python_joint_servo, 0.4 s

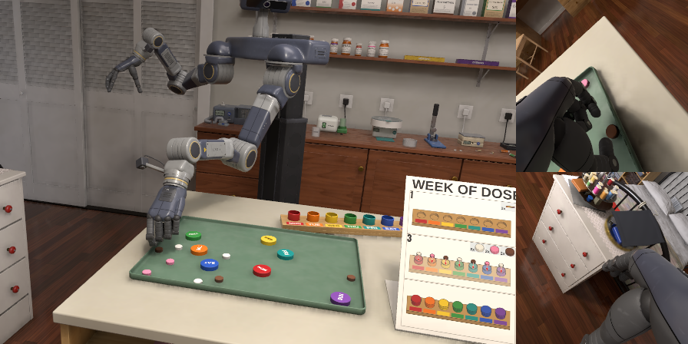R joints 80 78 -53 115 68 -100 36, 420 -370 1101, 0 0 -100, 97 -26 0, 96, tips 15 -12 123, 21 106 124, 4 106 125, -13 107 122, -28 104 102. L joints 17 45 12 54 -20 -63 19, 625 468 827, 0 0 -100, -72 -69 0, 17, tips 17 -24 106, 17 -69 108, 7 -43 74, -10 -40 66, -21 -39 59. Torso joints 576. Base. Camera 1013 1368 1290, -57 -77 -27, -81 58 7
right.servo_j([1.395, 1.367, -0.925, 2.008, 1.183, -1.747, 0.633])
right.gripper.move(0.096)
right.move_thumb(0.015, -0.012, 0.123)
right.move_index(0.021, 0.106, 0.124)
right.move_middle(0.004, 0.106, 0.125)
right.move_ring(-0.013, 0.107, 0.122)
right.move_little(-0.028, 0.104, 0.102)
left.servo_j([0.298, 0.786, 0.214, 0.950, -0.348, -1.104, 0.325])
left.gripper.move(0.017)
left.move_thumb(0.017, -0.024, 0.106)
left.move_index(0.017, -0.069, 0.108)
left.move_middle(0.007, -0.043, 0.074)
left.move_ring(-0.010, -0.040, 0.066)
left.move_little(-0.021, -0.039, 0.059)
torso.move(0.576)
base.move(0.000, 0.000, 0.000)

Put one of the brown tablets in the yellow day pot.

left.servo_j([0.301, 0.782, 0.213, 0.927, -0.349, -1.081, 0.330])
left.move_thumb(0.017, -0.025, 0.106)
left.move_index(0.016, -0.069, 0.108)
left.move_middle(0.007, -0.044, 0.073)
